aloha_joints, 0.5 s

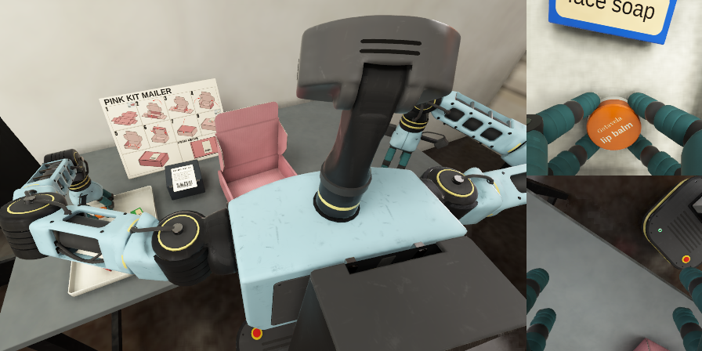R joints 97 98 -75 140 -73 105 89, 289 -329 200, 0 -1 -100, -71 71 0, 102, tips 19 -59 131, 19 59 131, -19 58 131, -19 -59 131. L joints 92 72 -111 63 -80 73 90, 462 572 18, 0 0 -100, -19 98 0, 21, tips 19 18 130, 19 -19 131, -19 -18 131, -19 18 130. Torso joints 640. Base. Camera -160 160 701, 69 -16 -70, -22 -97 0
[1.607, 1.264, -1.942, 1.096, -1.398, 1.273, 1.568, 0.18, 0.019, 0.018, 0.130, 0.019, -0.019, 0.131, -0.019, -0.018, 0.131, -0.019, 0.018, 0.130, 1.698, 1.703, -1.307, 2.442, -1.283, 1.837, 1.557, 0.91, 0.019, -0.059, 0.131, 0.019, 0.059, 0.131, -0.019, 0.058, 0.131, -0.019, -0.059, 0.131, 0.640, 0.000, 0.000, 0.000]

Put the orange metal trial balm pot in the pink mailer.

[1.873, 1.354, -1.930, 1.295, -1.497, 1.526, 1.676, 0.05, 0.018, 0.007, 0.126, 0.019, 0.000, 0.124, -0.019, 0.000, 0.123, -0.019, -0.001, 0.123, 1.730, 1.703, -1.338, 2.443, -1.284, 1.840, 1.558, 0.91, 0.019, -0.059, 0.131, 0.019, 0.058, 0.131, -0.019, 0.058, 0.131, -0.019, -0.059, 0.131, 0.641, 0.000, 0.000, 0.000]
